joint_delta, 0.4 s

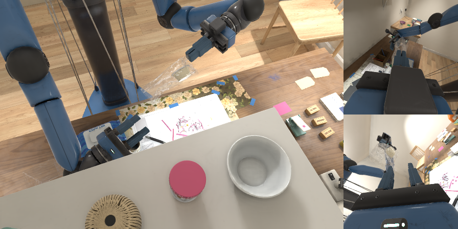R joints -6 45 17 92 -106 112, 551 47 337, -32 94 16, 59 32 -74, 40. L joints 36 12 116 89 -113 -55, 459 236 477, 30 -92 -25, -95 -31 0, 2. Torso joints 803. Camera 890 5 1016, -44 18 -88, 34 94 2

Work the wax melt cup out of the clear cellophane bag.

R500500501500500500500 L502501503505498504498
